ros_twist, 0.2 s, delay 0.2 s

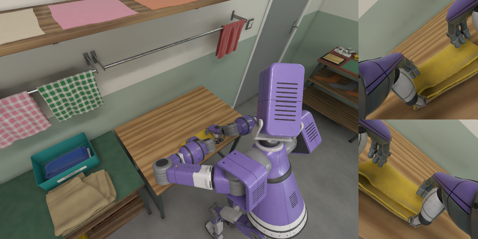R 409 -73 60, 6 0 -100, 100 6 6, 58, tips 15 11 124, 21 83 125, 4 83 125, -13 84 122. L 411 73 60, 7 0 -100, -100 5 -7, 57, tips 15 -11 124, 21 -83 125, 4 -83 125, -13 -84 122. Base. Camera -17 541 1052, 52 -40 -75, -60 -80 2

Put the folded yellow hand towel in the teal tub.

right_twist: {linear: {x: 0.000, y: 0.000, z: 0.000}, angular: {x: 0.00, y: 0.00, z: 0.00}}
right_gripper: {position: 0.062}
right_thumb: {thumb_x: 0.000, thumb_y: 0.000, thumb_z: 0.000}
right_index: {index_x: 0.000, index_y: 0.000, index_z: 0.000}
right_middle: {middle_x: 0.000, middle_y: 0.000, middle_z: 0.000}
right_ring: {ring_x: 0.000, ring_y: 0.000, ring_z: 0.000}
left_twist: {linear: {x: -0.004, y: -0.002, z: -0.003}, angular: {x: 0.00, y: 0.00, z: 0.00}}
left_gripper: {position: 0.062}
left_thumb: {thumb_x: 0.000, thumb_y: 0.000, thumb_z: 0.000}
left_index: {index_x: 0.000, index_y: 0.000, index_z: 0.000}
left_middle: {middle_x: 0.000, middle_y: 0.000, middle_z: 0.000}
left_ring: {ring_x: 0.000, ring_y: 0.000, ring_z: 0.000}
cmd_vel: {linear: {x: 0.000, y: 0.000}, angular: {z: 0.00}}
